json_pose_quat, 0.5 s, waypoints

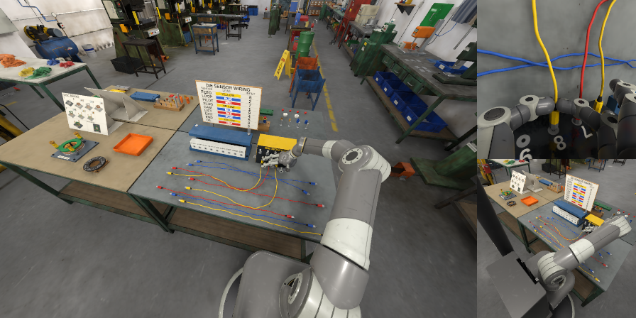R 736 132 43, 2 42 -91, -4 91 42, 1, tips 0 -15 158, 30 94 177, 0 9 160, -30 95 176. Base. Camera 16 179 889, 64 19 -74, 29 -96 0
{"arm": {"position": [0.736, 0.132, 0.043], "rotation": [0.015, -0.015, 0.976, 0.216], "gripper": 0.001, "thumb": [0.000, -0.015, 0.158], "index": [0.030, 0.094, 0.177], "middle": [0.000, 0.009, 0.160], "ring": [-0.030, 0.095, 0.176]}, "base": [0.000, 0.000, 0.000]}

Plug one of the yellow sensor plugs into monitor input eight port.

{"arm": {"position": [0.747, 0.131, 0.045], "rotation": [0.016, -0.015, 0.976, 0.216], "gripper": 0.000, "thumb": [0.000, -0.007, 0.154], "index": [0.030, 0.095, 0.176], "middle": [0.000, -0.002, 0.154], "ring": [-0.030, 0.094, 0.176]}}
